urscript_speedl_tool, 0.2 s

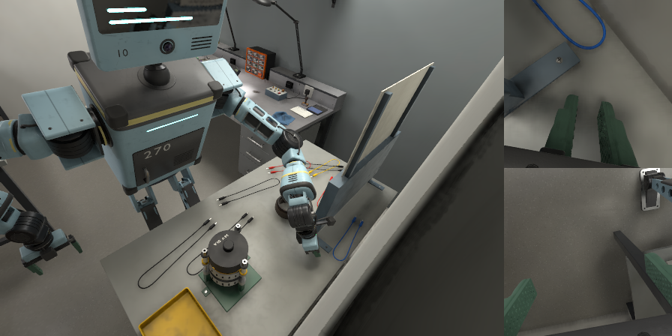R -613 847 400, 1 100 2, 72 -2 69, 110. L 309 773 441, 49 87 -7, -11 -1 -99, 22. Base. Camera 1563, 6 66 75, 100 -9 0

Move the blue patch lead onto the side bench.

speedl(in_tool([0.003, -0.001, 0.001, 0.00, 0.00, 0.00]), a=5) # right
rq_move(0) # right
speedl(in_tool([0.028, 0.007, 0.016, 0.01, 0.19, 0.00]), a=5) # left
rq_move(205) # left
set_base([0.000, 0.000, 0.00])
